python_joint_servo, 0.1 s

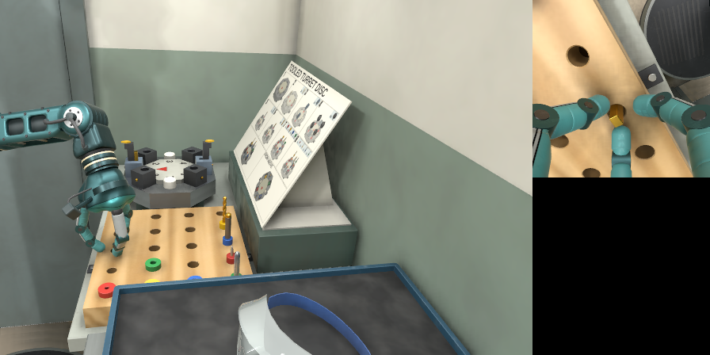R joints 6 -9 112 -27 -73 -137, 367 -77 908, 0 0 -100, -66 75 0, 26, tips 0 -21 153, 18 11 152, -18 11 153. Torso joints 822. Base. Camera 636 -767 1387, 3 91 -42, 100 0 6
arm.servo_j([0.102, -0.164, 1.960, -0.470, -1.276, -2.383])
arm.gripper.move(0.026)
arm.move_thumb(0.000, -0.021, 0.153)
arm.move_index(0.018, 0.011, 0.152)
arm.move_middle(-0.018, 0.011, 0.153)
torso.move(0.822)
base.move(0.000, 0.000, 0.000)

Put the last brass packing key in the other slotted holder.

arm.gripper.move(0.016)
arm.move_thumb(0.000, -0.016, 0.153)
arm.move_index(0.014, 0.009, 0.152)
arm.move_middle(-0.014, 0.008, 0.153)
